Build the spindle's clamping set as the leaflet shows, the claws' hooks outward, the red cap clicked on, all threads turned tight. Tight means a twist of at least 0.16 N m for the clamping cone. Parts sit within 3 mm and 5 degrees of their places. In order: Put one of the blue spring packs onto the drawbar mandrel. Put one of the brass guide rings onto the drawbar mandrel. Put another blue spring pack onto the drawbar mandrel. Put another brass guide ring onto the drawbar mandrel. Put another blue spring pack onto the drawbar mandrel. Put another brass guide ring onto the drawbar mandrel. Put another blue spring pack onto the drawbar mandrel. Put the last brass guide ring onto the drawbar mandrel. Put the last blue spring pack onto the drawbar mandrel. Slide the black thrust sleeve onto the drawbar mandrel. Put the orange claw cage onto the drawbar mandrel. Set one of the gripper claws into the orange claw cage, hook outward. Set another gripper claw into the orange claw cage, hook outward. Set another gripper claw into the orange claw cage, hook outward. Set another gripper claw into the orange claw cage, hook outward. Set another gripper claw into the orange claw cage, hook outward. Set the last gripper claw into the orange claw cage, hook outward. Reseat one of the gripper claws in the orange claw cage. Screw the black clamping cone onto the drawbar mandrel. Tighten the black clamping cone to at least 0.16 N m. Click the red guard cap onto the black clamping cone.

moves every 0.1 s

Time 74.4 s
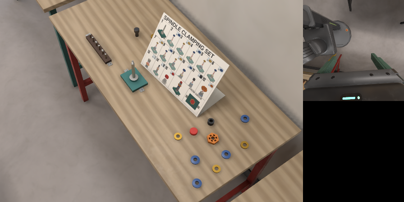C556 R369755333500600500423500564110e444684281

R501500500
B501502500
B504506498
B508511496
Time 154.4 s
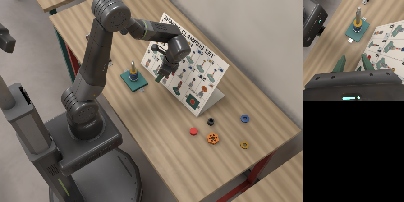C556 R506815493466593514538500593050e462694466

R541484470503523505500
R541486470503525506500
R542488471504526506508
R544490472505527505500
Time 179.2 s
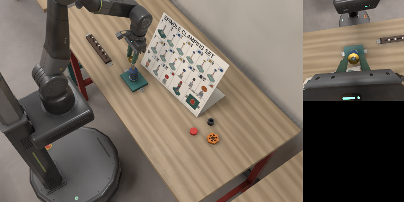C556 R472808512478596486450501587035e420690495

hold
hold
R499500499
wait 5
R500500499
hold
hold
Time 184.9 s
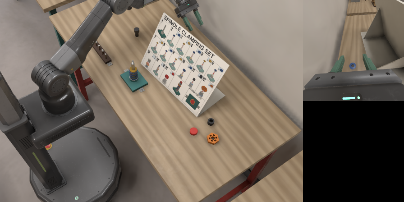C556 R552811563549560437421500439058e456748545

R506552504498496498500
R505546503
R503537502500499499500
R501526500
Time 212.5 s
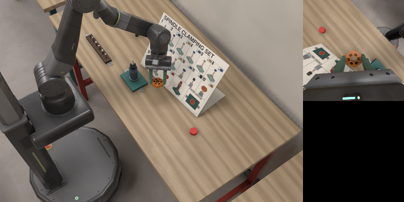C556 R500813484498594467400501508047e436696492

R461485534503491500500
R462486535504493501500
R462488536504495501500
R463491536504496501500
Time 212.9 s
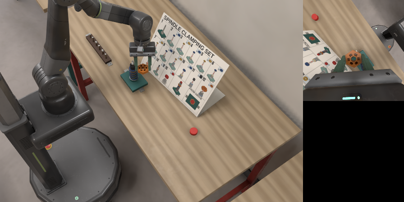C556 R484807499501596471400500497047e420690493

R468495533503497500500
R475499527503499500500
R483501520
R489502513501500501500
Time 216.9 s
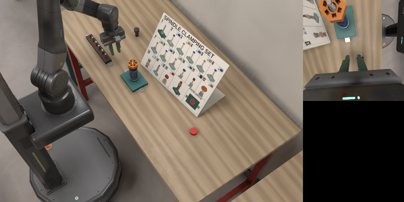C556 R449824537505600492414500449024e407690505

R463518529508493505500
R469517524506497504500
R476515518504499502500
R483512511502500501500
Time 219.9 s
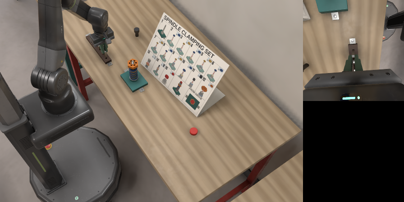C556 R436833548500600500416500445007e405693516

R516478487501499500500
R524472481
R529468475500499500500
R532466473
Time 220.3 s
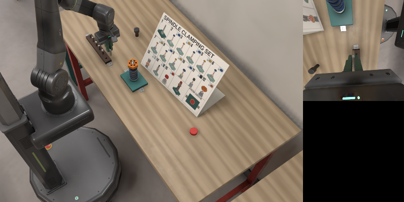C556 R445822540499600501417500444007e405689503

R533465473499499500500
R533465473
R532464474499500499500
R531464476499501499500
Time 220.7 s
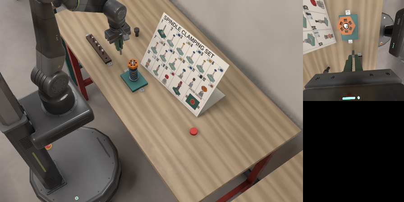C556 R459807529499600501417500444007e403686490

R526469479499502499500
R520477483
R513488486500501500500
R508499489
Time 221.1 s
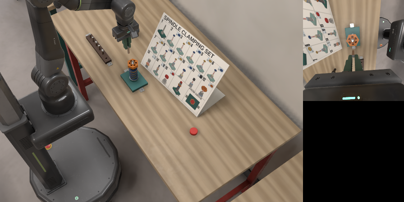C556 R468797521500600500416500445007e402685485

R505510492
R503518494
R501519496
R500515498
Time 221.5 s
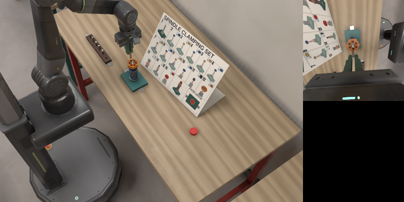C556 R470803518499600500416500446007e405686487

R500508499
hold
hold
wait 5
R500501500
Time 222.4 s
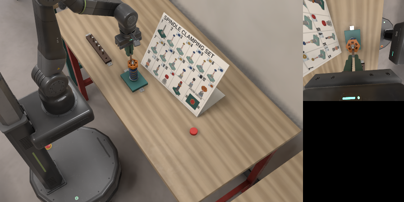C556 R470805518500600500416500446007e407686488

R500503500499500499500
R499504500
R499503499
R499503499
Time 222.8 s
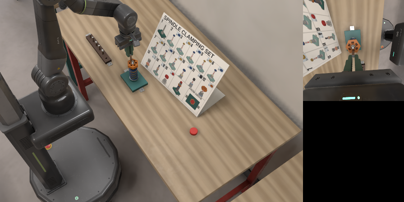C556 R470806518501600499416500446007e407686489

R499504500
R499505500
R499505500
R500504500
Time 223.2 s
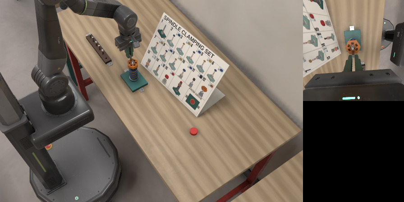C556 R470809518501600499416500446007e408686490

hold
R499500500
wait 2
R500500500
hold
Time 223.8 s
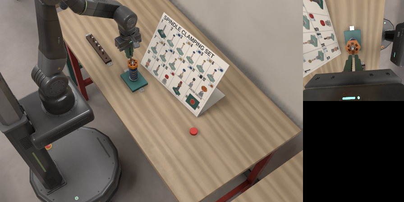C556 R470809518501600499416500446007e409687490

hold
R500500500500500500510
R500500500500500500506
hold
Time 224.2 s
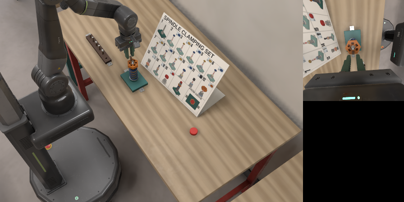C556 R470809518500600499416500446017e409687490

hold
hold
hold
hold
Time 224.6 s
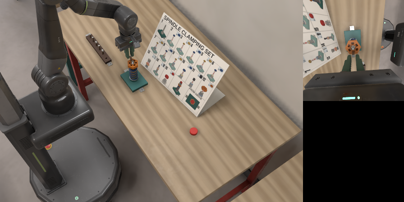C556 R470809518500600499416500446013e409687490

hold
hold
R499491499
R499483500
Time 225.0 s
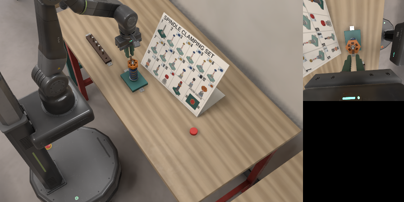C556 R470806518500600499416500446013e408686490

R497483503
R494488508
R488496516
R481504523501500501500
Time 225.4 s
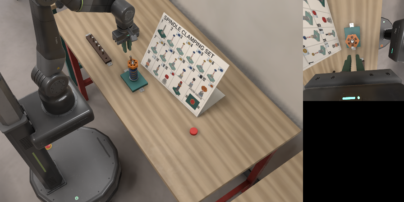C556 R466803523500600499416500446013e404685488

R473512528501499501500
R468517530
R465520531500499500500
R464520532501499500511
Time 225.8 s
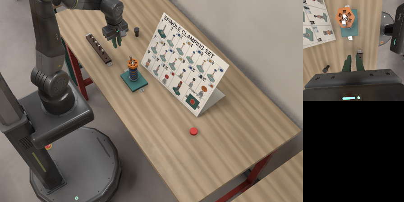C556 R452810537500600499417500444013e403686494

R464520532501499500500
R465519533500499500500
R466518534
R467517535
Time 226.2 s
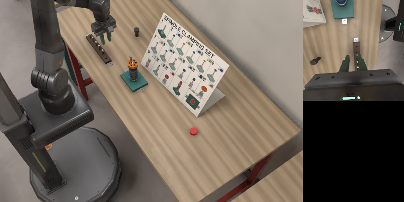C556 R438818551501600499417500444024e401688504

R468517535
R469518536
R470519537501501501500
R471519535501502501500
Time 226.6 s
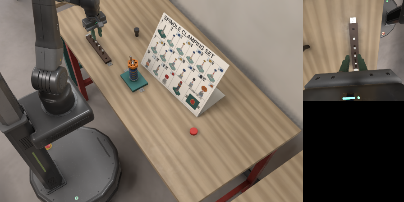C556 R424827567500600499417500444024e398693517

R476517530
R481514524
R486510516
R490506510
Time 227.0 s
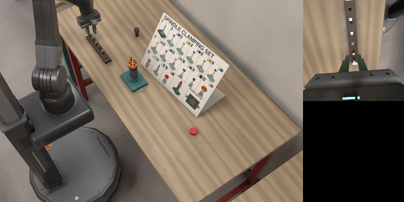C556 R417832577500600499416500445024e395698528

R496502504
R499500501
hold
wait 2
R500507499
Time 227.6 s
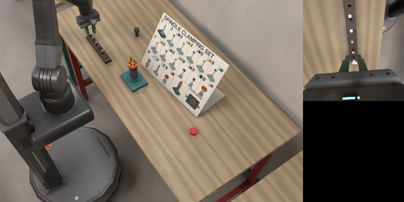C556 R416833578500600500416500445024e394699529

R500514498500501500500
R500515498
R501510499
R501505499
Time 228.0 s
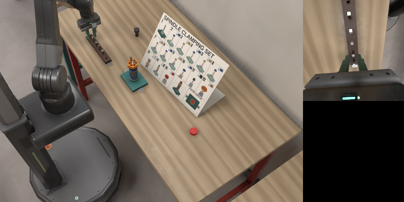C556 R416839578500600499416499446024e395702533

hold
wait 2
R500499499501500500476
hold
hold
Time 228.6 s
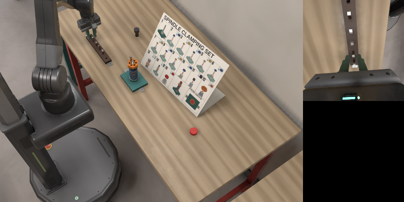C556 R416839578500600500416500446024e395702533

hold
hold
hold
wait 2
R500491499
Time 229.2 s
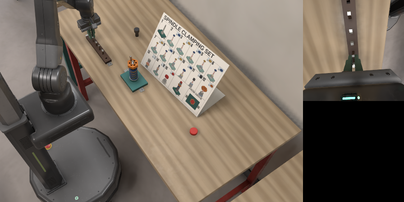C556 R416839578500600500416500446007e395702533

R500482499
R502477499500501500500
R506477499500503500500
R513475493501511500500
